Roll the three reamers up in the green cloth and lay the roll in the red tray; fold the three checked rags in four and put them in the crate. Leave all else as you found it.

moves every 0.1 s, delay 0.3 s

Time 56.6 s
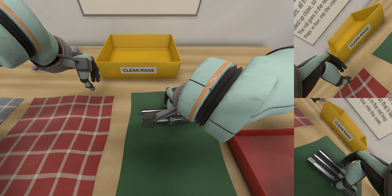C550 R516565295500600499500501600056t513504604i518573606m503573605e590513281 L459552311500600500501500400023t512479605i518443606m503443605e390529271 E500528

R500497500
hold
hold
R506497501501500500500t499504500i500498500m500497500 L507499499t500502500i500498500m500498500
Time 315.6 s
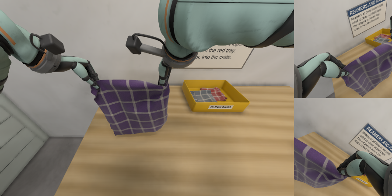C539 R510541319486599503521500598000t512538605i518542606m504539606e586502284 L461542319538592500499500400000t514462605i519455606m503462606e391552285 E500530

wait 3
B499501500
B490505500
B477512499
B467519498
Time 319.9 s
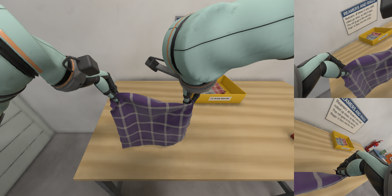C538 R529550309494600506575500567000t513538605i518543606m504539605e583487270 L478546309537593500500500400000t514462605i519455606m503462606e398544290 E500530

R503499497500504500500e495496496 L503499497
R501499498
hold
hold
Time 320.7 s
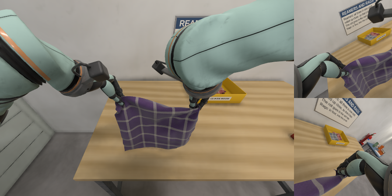C539 R533552307496600505583501556000t513538605i518543606m504538605e580482264 L481547307538593500500500400000t514462605i519455606m503462606e400542292 E500530

hold
hold
hold
hold
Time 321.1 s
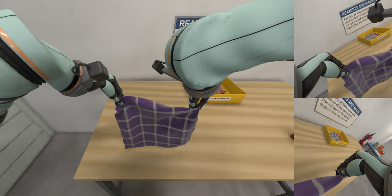C538 R533552307496600505583500556000t513538605i518543606m504538605e580482265 L481547307538593500500500400000t514462605i519455606m503462606e400542292 E500530

hold
hold
hold
hold
R501503501 L500503501
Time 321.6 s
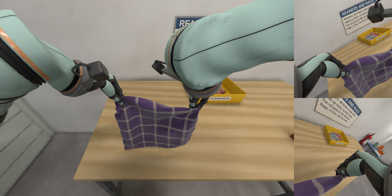C538 R533552307496600505583500556000t513538605i518543606m504538605e580482265 L481547307538593500500500400000t514462605i519455606m503462606e400542292 E500530

R500507504 L500508504
R500510508 L500511509499500501500
R500512511 L499513511
R500512511 L499513512499500501500e503523502
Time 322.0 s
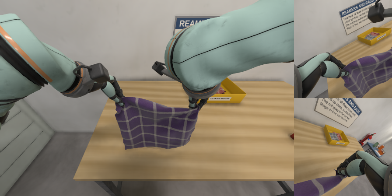C538 R533554308496600505583500556000t513538605i518543606m504538605e579482265 L481548308538593500500500400000t514462605i519455606m503462606e400543292 E500530

R499511511500501499500 L499512513
R499511512 L498512513499500501500
R498511513 L498512513499500501500
R498510513 L498511513499500501500
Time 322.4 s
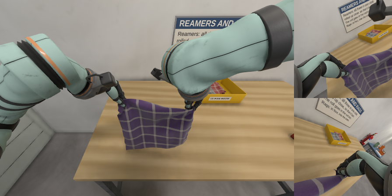C539 R533559313496600505583500556000t513538605i518543606m504538605e578485270 L480554313536593498500498400000t514462605i519455606m503462606e401551292 E500530

R499511512500501500500 L498511513499500501500
R499511512 L498512513498499501500e506520500
R498511512 L498512513
R498511512 L499512514499500501500
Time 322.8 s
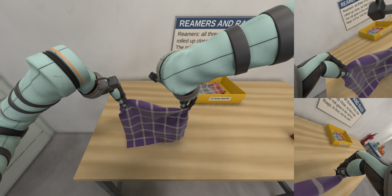C539 R532565319497600505583500555000t513538605i518543606m504538605e575488275 L479560319535594496500496400000t514462605i519455606m503462606e402559292 E500530

R498510512500501500500 L499512513499500501500
R498510512 L498512513499500501500
R498511512500501500500 L498512513499500502500
R498511513 L498512513499500502500
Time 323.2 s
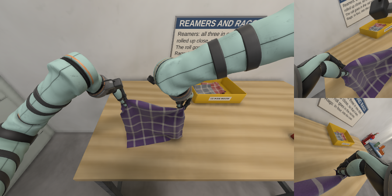C539 R531570325497600504584500554000t513539605i518543606m504538605e572492280 L478566326534594493501493400000t514462605i519455606m503462606e404566292 E500530

R498511513 L498512513498500501500e509516499
R499511512500501500500 L498511513
R499511512 L498511513499500501500
R498511512 L498512513t503472485
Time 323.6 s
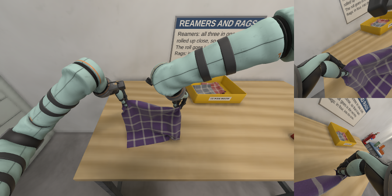C539 R530576331498600504585500553000t513539605i518543606m504538605e569497285 L477573332532594491500490400000t514462605i519455606m503462606e406572291 E500530

R498510512 L499512513499500501500
R499510512500501500500 L498512513499500501500
R499511512 L498512513499500501500
R498511512 L498512513499500502500
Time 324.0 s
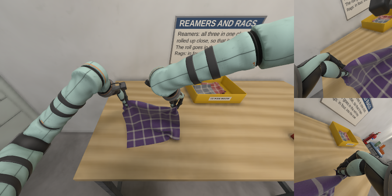C539 R529582337498600503585500553000t513539605i518543606m504538605e567502289 L476579339531594489501488401000t514462605i519455606m503462606e409577291 E500530

R499511512 L499511513499500501500e511509500
R499511512500500500500 L499511513499500501500e511509500
R498511512500501500500 L498512513499500501500e509507501
R498511512 L498512513499500501500e508505501
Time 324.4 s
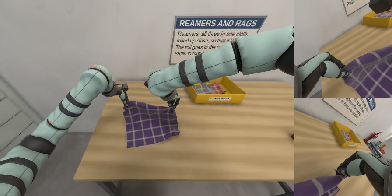C539 R528587343498600503586500552000t513539605i518543606m504538605e564507293 L475585345529595486500485401000t514462605i519455606m503462606e412581291 E500530

R498510512 L498512513499500501500e509503501
R499510512500501500500 L498511513499500501500e509502501
R499511512 L498511513499500501500
R498511512 L498512513499500501500
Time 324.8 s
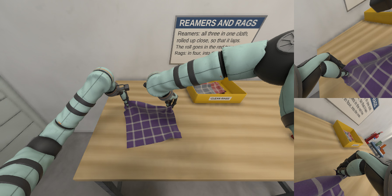C539 R527593349499600502586500551000t513539605i519543606m504538605e561513296 L474591352528595483500483402000t514462605i519455606m503462606e416584291 E500530

R498511512 L498512513499500502500
R498511513500501500500 L498511513499500502500
R498511512 L499511513499500501500
R499510512 L498512513499500501500
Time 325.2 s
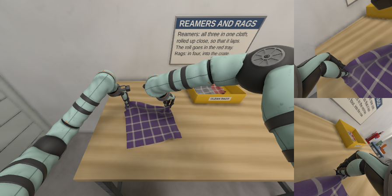C539 R526598355499600501587500550000t513539605i519543606m504538605e558519299 L473597358526595481500480402000t514462605i519455606m503462606e419584291 E500530

R499510512 L498512513499500501500
R498511512500501500500 L499511513499500501500
R498511512 L498511513499500501500
R498511512 L497512512499500501500
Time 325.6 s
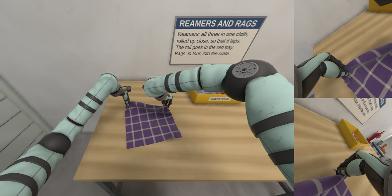C539 R525603361499600501587501549000t513539605i519543606m504538605e555527301 L472603364524595478500478403000t514462605i519455606m503462606e423584293 E500530

R498511512501501499500 L498511513499500502500
R499511512500501499500 L498511513499500502500
R499510512 L497511512499500501500
R498507509 L498509509499500501500
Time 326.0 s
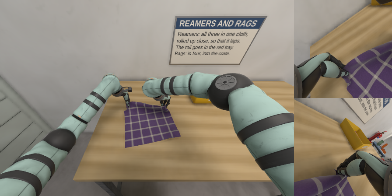C539 R524609367499600500587501548000t513539605i519543606m504538605e550535303 L471609370523594476500475403000t514462605i519455606m503462605e427582294 E500530

R499505505 L499505506
R500502501 L500501502
R500499499
hold
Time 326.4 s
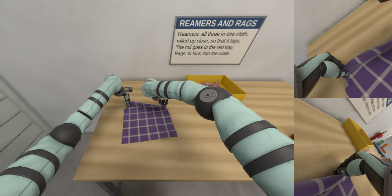C539 R523614372500600499588500548000t513539604i519543606m504538605e544545303 L469615376521594473501472404000t514462605i519455606m503462605e432578297 E500530

hold
R502499501502501500500 L500499499
R502499503503501500500 L500499500499500500500
R502499505504500500500
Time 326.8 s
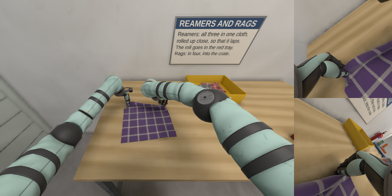C539 R523615373500600500588500548000t513539605i519543606m504538605e543546303 L469615377521594474501473404000t514462605i519455606m503462605e433577298 E500530

R503498507505500500500 L500497499
R503498508505500500500 L500498499499500500500
R503498508506500500500 L500498499
R502498507506500500500 L500498500499500500500
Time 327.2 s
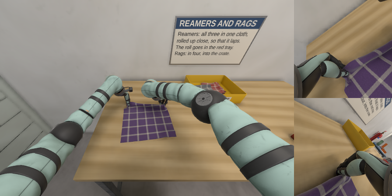C539 R523615376500600505588498547000t513539605i518543606m504538605e542547302 L469615377521594473501472404000t514462605i519455606m503462605e433576298 E500530

R502498507506500500500
R503498507506500500500 L500498499
R503498507506500500500 L499498499499500500500
R503499505504500500500 L499498499
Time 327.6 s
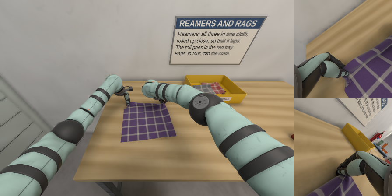C539 R524615381500599513588494547000t513538605i518543606m504538605e541549302 L469615378521593471500470405000t514462605i519455606m503462605e434575298 E500530

R503499503503500500500 L500498499
hold
R502498499
hold
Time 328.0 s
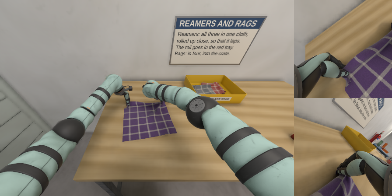C539 R525615385500598519588491546000t513538605i518543606m504538605e539552302 L469615379521593470500469405000t514462605i519455606m503462605e435574299 E500530

hold
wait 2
Rt503527485m501491494 L499498499499500500500t502473485m501509494
R503497498t502518491i498489495m500497497 L499498500t501482491i498514494m501503497
Rt500499498i499501499m500509500 L499498500499500501500t499501498i499498499m500491499
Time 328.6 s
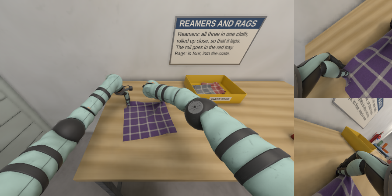C539 R525615385500598520588490546000t513538605i518543606m504538605e538553301 L469615379521593470500469405000t514462605i519455606m503462605e436574299 E500530

R503497498t500488500i500512499m500517500 L499498500499500501500t498515500i498491499m500482500
Rt500486500i500513499 L499497500499500500500t497518500i496488499m499483500
R502497497t499482500i500513499m501515500 L499496500t497519501i497489499m499485501
R502497497t499491500i500505500m500506500 L499496501t499508500i499495500m500495500
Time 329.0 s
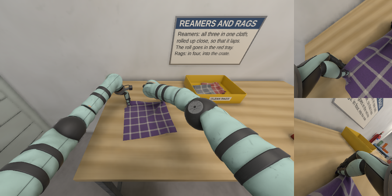C539 R525615386500598520588490546000t513538604i518544606m503539605e538553301 L469615379521593468500468405000t516461604i522455606m504460605e437571300 E500530

R502497498 L499497501t500501500
R502497498t500500501 L500497501499500500500i500501500m500501500
R502497497m500499500 L500497501
R502497497t500501500 L500497499
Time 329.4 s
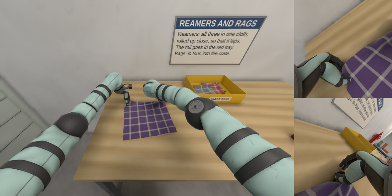C539 R525614386500598520588490546024t513521604i518558605m504558605e539553301 L468615381521592467500467406025t512480604i518442605m503442605e440568301 E500530

hold
hold
hold
hold
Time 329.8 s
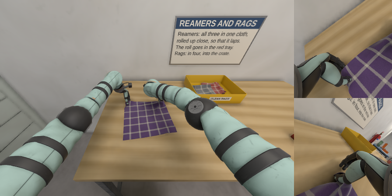C539 R526614386500598520588490546023t513521605i518557605m503557605e538553301 L468614383521592466500466406022t513478604i518443605m503443605e444562302 E500530

R503492496 L500494498501501501500
R504487496 L499489501503503502500
R505482496500497500500 L499484501504505503500e501494500
R505480495498494499500 L499482499505505503500e487510500
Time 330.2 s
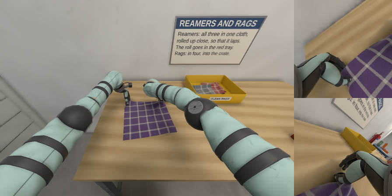C539 R526614386500598520588490546022t513522604i518557605m503557605e538553301 L468614383521592467500466406022t513478604i518443605m503443605e445562302 E500530

R504479495497491498500 L498480496507506503500e478520497
R504479494497489497500 L497480494508507502500e478519496
R505479492496488497500 L498480492508507502500
R505480492496488497500 L500480491507506502500
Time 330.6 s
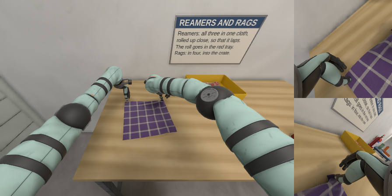C539 R527606385500598519585490552022t513522604i518557605m503557605e544544303 L467608385515595472495472404022t513478604i518443605m503443605e444560303 E500530

R504484493497490498500 L500482492506505501500
R503488494497493499500 L500487493504504501500
R501493496498496499500 L500493495
hold
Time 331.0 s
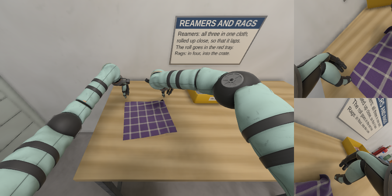C539 R529598383502599514573489567022t513522604i518557605m503557605e553534303 L467599383509598482486484402022t513478604i518443605m503443605e434568301 E500530

L500499498500500500500
hold
hold
hold
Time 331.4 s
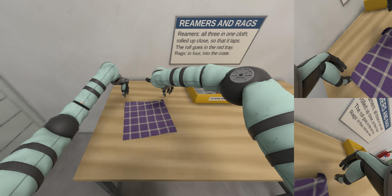C539 R530596382503599512570489571022t513522604i518557605m503557605e556531302 L466597382508598484483486402022t513478604i518443605m503443605e431570300 E500530

hold
L500498498
L500497497
hold
L500498498
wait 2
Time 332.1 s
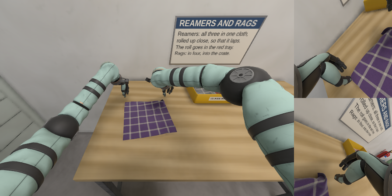C539 R530596382503599512570489571022t513522604i518557605m503557605e556531302 L466597382508598484483486402022t513478604i518443605m503443605e431570300 E500530

R501498498500496500500t500493500i500506500m500507500 L502497492501502500500t500506500i500494500m500494500
R501497497500491500500t500489500i500511500m500511500e507495499 L504496484501505500500t500512500i500489500m500489500
R501497496500487500500t500490500 L505496479501507500500
R500497495499484500500 L506496475501509500500
R500496495499483500500 L508496474501509500500
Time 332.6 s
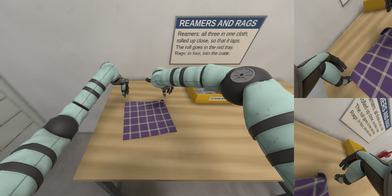C539 R530596382502599512568490573025t512521604i518558605m503558605e557530302 L467597380508599485482487403024t513479604i518442605m503442605e430571299 E500530

R501497496499483500500 L508496475501509500500t500501500
R501498496499483500500 L509496475501509500500
R500498496499482500500 L509497475501509500500
R499497495499482500500 L509498476500510500500
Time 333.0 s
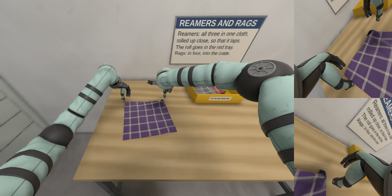C539 R529595380500599512550490586044t512511604i518568605m503567605e564527301 L469596371506599487471489405044t513489604i518432605m503432605e425578296 E500530

R500498495499483500500 L510497477500510500500
R500498496499483500500 L510497477501509500500
R499498496499483500500 L511498477501509500500
R499498495499483500500 L511498478501509500500
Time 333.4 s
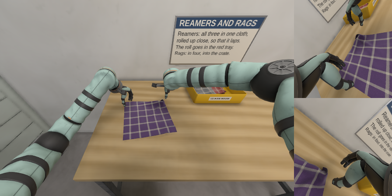C539 R529595379498600510524491597045t512511604i518568605m503568605e572526300 L473595361504599488457491410045t513490604i518432605m503432605e421583293 E500530

R499498495499483500500e510504498 L511498479501509500500
R498498495499483500500e507504499 L511498479501509500500
R499499495499483500500 L511498479501510500500
R499499495499483500500 L511498480501509500500
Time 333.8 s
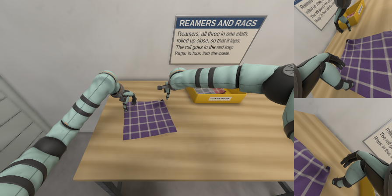C539 R529595378496600507498493600045t512511604i518568605m503568605e579528299 L478595351502600490445493417045t513490604i518432605m503432605e419586290 E500530

R498498495499483500500 L512499481500509500500
R498499495500483500500 L512499481500509500500
R498499495500483500500 L512499482501509499500
R497499495500483499500 L513499482501510499500
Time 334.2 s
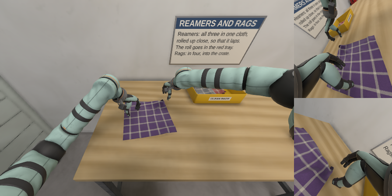C539 R528595376495600505472494596045t512511604i518568605m503568605e583530298 L483595342500600493434495425045t513490604i518432605m503432605e418588289 E500530

R496500495500483499500 L513500482501510499500
R496501495500483500500 L513501483501509499500
R495502494500483499500 L514502483501509499500e510508498
R494503494500482499500 L515502483500510500500
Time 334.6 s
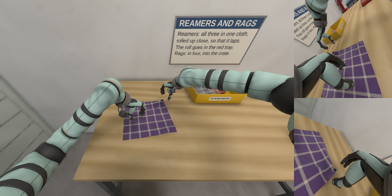C539 R527595374495600503448495585045t512511604i518568605m503568605e587535298 L488595335500600494424496435045t513490604i518432605m503432605e419589288 E500530

R494503494500482500500 L516502483500510500500
R493503494500483499500 L516503484501509499500
R492504494501483499500 L516504484501509499500
R491505494501483499500 L516504485501509499500
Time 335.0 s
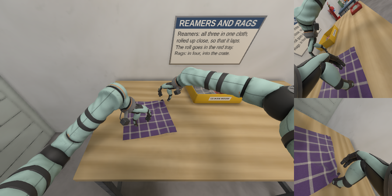C539 R524597373496600501427496568045t512511604i518568605m503568605e587542298 L495596327500600495415497447045t513490604i518432605m503432605e422592288 E500530

R491505494500483499500 L517505485501509499500
R491506494500483499500 L517506485501509499500e514509496
R491506494500483499500 L518506486501510499500e516509496
R490506494500483499500 L518506486501510499500
